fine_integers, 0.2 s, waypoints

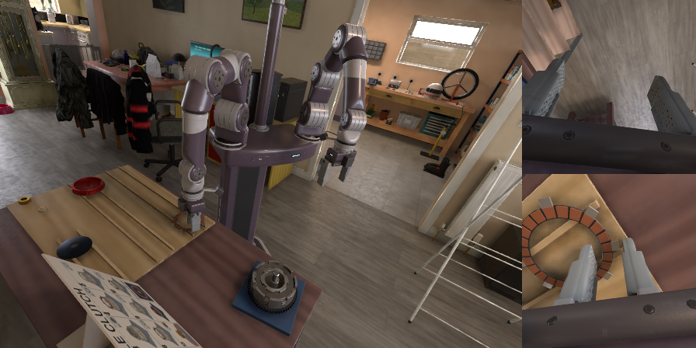R 207 -359 46, 2 1 -100, 100 9 2, 31. L 333 108 238, 0 0 -100, 0 100 0, 94. Base. Camera 841 -518 665, -73 46 -51, 45 88 15
20684,-35918,4598,21193,23112,340,3103,33262,10804,23849,-1,-31403,-27,9400,0,0,0

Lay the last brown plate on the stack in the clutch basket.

20684,-35918,2998,21186,23102,339,3103,33309,10818,23835,-1,-31408,-18,9400,-28,-24,-1
